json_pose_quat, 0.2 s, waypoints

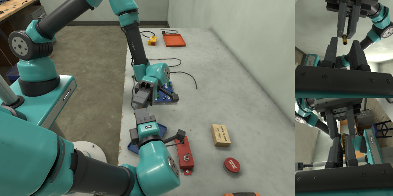R 578 -125 172, -35 94 -1, 1 -1 -100, 9. L 568 -85 173, -30 -95 -1, -2 -1 100, 26. Camera 623 -452 565, -6 71 -70, 100 10 2
{"right": {"position": [0.578, -0.125, 0.172], "rotation": [0.693, -0.699, -0.130, 0.122], "gripper": 0.009}, "left": {"position": [0.568, -0.085, 0.173], "rotation": [0.695, 0.703, -0.113, -0.102], "gripper": 0.026}}

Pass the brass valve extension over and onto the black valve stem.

{"right": {"gripper": 0.000}, "left": {"position": [0.567, -0.085, 0.172], "rotation": [0.696, 0.702, -0.112, -0.102], "gripper": 0.023}}
